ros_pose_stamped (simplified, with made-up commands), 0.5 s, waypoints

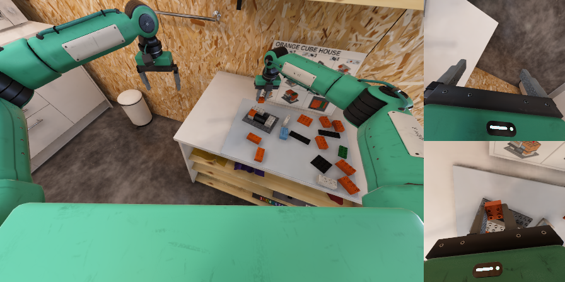R 750 -256 79, 1 0 -100, 0 -100 0, 30. L 620 200 235, 0 0 -100, 0 100 0, 110. Base. Camera 128 1 574, 57 1 -82, 1 -100 0
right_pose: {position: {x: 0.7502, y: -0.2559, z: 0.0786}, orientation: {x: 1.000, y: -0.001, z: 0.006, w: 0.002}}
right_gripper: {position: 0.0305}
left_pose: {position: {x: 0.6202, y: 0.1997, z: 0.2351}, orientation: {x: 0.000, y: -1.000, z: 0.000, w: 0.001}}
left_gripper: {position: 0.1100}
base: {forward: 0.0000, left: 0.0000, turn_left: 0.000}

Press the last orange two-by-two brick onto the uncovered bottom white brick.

right_pose: {position: {x: 0.6483, y: -0.2808, z: 0.0888}, orientation: {x: 0.931, y: 0.364, z: 0.001, w: 0.001}}
right_gripper: {position: 0.0000}
left_pose: {position: {x: 0.6201, y: 0.1992, z: 0.2352}, orientation: {x: 0.000, y: -1.000, z: 0.000, w: 0.001}}
